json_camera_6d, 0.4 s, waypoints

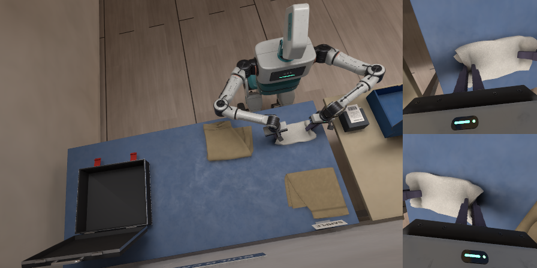R 480 13 1595, 37 30 88, -92 28 29, 11. L 673 -33 1588, -15 40 90, -98 9 -20, 12. Base. Camera 1556, -12 -36 -92
{"right": {"position": [0.480, 0.013, 1.595], "rotation": [0.159, 0.912, -0.377, -0.917, 0.278, 0.285], "gripper": 0.011}, "left": {"position": [0.673, -0.033, 1.588], "rotation": [0.159, 0.911, -0.381, -0.976, 0.087, -0.198], "gripper": 0.012}, "base": [0.000, 0.000, 0.000]}

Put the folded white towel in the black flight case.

{"right": {"position": [0.480, 0.002, 1.564], "rotation": [0.159, 0.913, -0.376, -0.918, 0.277, 0.285], "gripper": 0.006}, "left": {"position": [0.668, -0.041, 1.557], "rotation": [0.159, 0.911, -0.379, -0.977, 0.089, -0.196], "gripper": 0.006}, "base": [0.000, 0.000, 0.000]}
